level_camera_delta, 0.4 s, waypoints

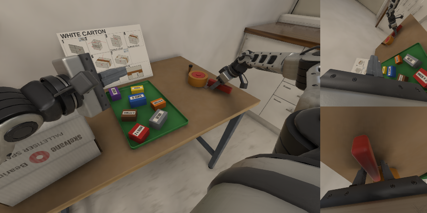R 302 408 637, -32 87 38, -77 0 -64, 39. L -97 156 305, 52 12 84, 20 95 -26, 0. Base. Head -38 41. Camera 426, 0 66 75, 100 0 0

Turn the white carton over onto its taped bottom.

R504483495500500500517 L501499500500500499500 B500500500 E501500
